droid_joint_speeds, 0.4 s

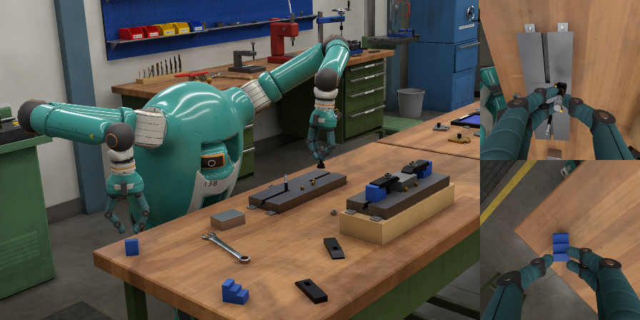R joints 114 132 -90 126 104 -84 -35, 309 -479 72, -1 0 -100, 62 79 -1, 19, tips 0 -19 146, 12 17 146, -12 17 146. L joints 147 77 -109 120 -60 74 58, 417 170 119, -6 -8 -99, 100 -8 -5, 0, tips 0 10 145, 12 -10 148, -12 -5 145. Torso joints 384. Base. Camera 1550 -1306 665, -68 68 -28, 71 70 -5

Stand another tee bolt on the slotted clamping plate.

[0.00, 0.00, 0.00, -0.01, 0.00, 0.00, 0.00, 0.85, 0.000, 0.000, 0.000, 0.000, 0.000, 0.000, 0.000, 0.000, 0.000, -0.13, 0.85, -0.09, 0.22, -0.19, 0.18, -0.12, 1.00, 0.000, 0.000, 0.000, 0.000, 0.000, 0.000, 0.000, 0.000, 0.000, 0.000, 0.000, 0.000, 0.000]
